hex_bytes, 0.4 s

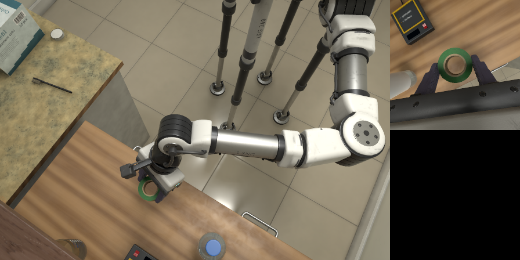R -117 732 123, -33 90 -30, -66 1 75, 61. Camera 1642, -1 94 35, 100 1 0

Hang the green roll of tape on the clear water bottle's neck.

9284B250F8097927F580D
